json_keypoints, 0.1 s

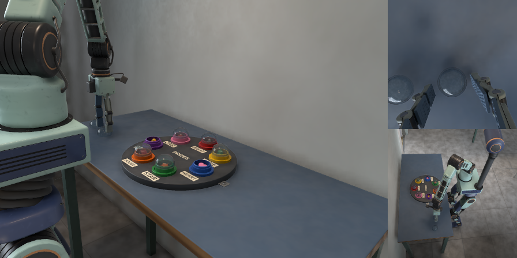R 357 336 42, 0 1 -100, -7 -100 -1, 67. Base. Camera -154 -673 412, 66 68 -33, 73 -69 4
{"arm": {"points": [356.8, 335.5, 161.6, 360.1, 379.9, 41.9, 353.9, 292.6, 41.4]}, "base": [0.0, 0.0, 0.000]}

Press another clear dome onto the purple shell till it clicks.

{"arm": {"points": [357.1, 336.0, 148.4, 360.6, 380.5, 28.7, 354.3, 293.2, 28.1]}, "base": [0.0, 0.1, 0.000]}
